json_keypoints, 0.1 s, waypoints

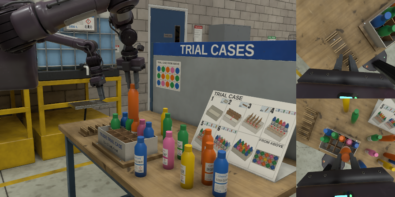R 512 -12 1131, 16 12 -98, 61 -79 0, 25. L 487 358 1017, 17 -12 -98, -57 -82 0, 18. Base. Camera 73 -1027 1290, 44 88 -19, 89 -45 1
{"right": {"points": [493.3, -27.2, 1248.5, 498.5, 5.6, 1131.0, 526.3, -30.2, 1131.0]}, "left": {"points": [466.8, 371.5, 1134.7, 476.6, 341.9, 1017.2, 498.1, 373.2, 1017.3]}, "base": [0.0, 0.0, 0.000]}

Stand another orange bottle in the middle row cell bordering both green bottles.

{"right": {"points": [479.6, 43.0, 1256.5, 487.1, 74.8, 1139.2, 512.2, 42.2, 1139.2]}, "left": {"points": [466.7, 371.3, 1134.8, 476.5, 341.7, 1017.4, 498.1, 373.0, 1017.4]}, "base": [0.4, 0.2, 0.000]}
